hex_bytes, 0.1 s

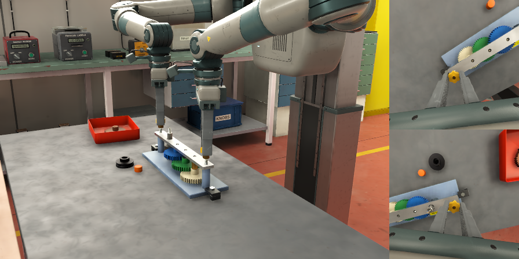R -105 367 1248, 0 100 0, -7 0 100, 27. L 31 365 988, 0 100 -1, -6 0 100, 27. Base. Camera 1286, 0 30 95, 100 0 0

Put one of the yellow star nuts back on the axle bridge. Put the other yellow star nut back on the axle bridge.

80C803825800800800FFB7FB800828800800800FF6800800800
